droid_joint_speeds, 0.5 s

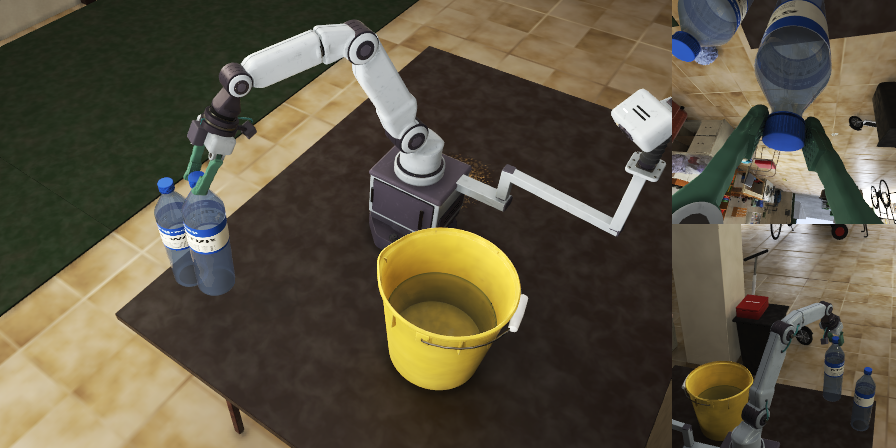R joints 25 23 74 0 54 0, 490 -226 1184, 45 -20 -87, 42 91 0, 30. Camera 1017 493 1964, -55 -41 -73, -59 81 -1

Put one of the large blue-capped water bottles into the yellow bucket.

[-0.21, -0.23, -0.42, 0.00, 0.65, 0.00, 0.85]
